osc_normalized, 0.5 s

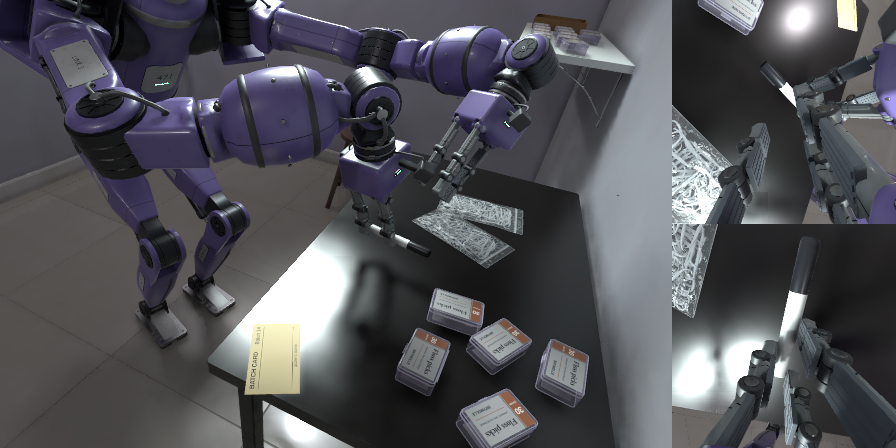R 722 47 62, 5 27 -96, 4 -96 -27, 14. L 780 133 140, -16 -57 -81, -48 -67 56, 32. Camera 1018 -471 455, -51 66 -56, 75 65 9

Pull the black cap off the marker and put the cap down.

[-0.208, 0.203, 0.142, 0.060, -0.129, -0.541, 1.00, -0.106, -0.207, -0.017, 0.006, -0.003, -0.003, 0.50]
